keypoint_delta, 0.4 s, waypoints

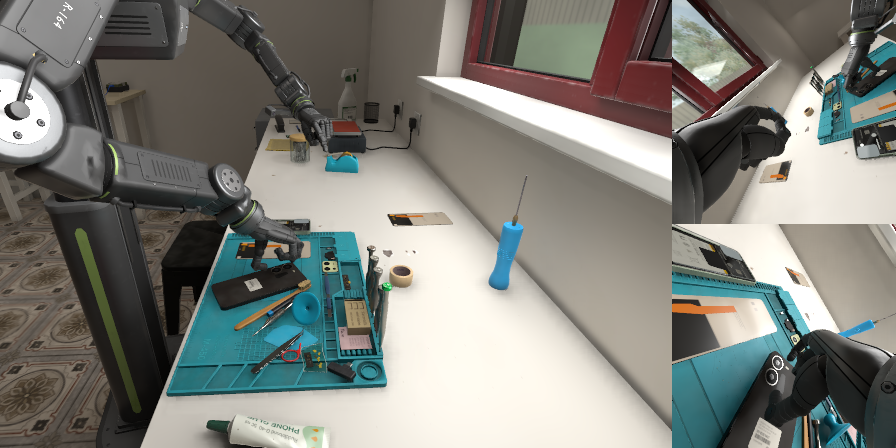R -101 408 616, 6 99 -9, 88 -1 48, 29, tips 13 10 91, 13 67 91, 6 37 62, -8 34 55, -18 33 50. L -39 270 935, 23 92 -32, -52 39 76, 0, tips 28 -65 79, 24 -92 102, 5 -33 54, -8 -32 49, -18 -31 46. Base. Camera 1180, 1 45 89, 100 -2 0

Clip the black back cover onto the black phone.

R483500463492501518483501515t500501499i500501500m499500500r500500501l500500501 L500500500t500500500i500501501m500500500r500500500l500500500 B500500500
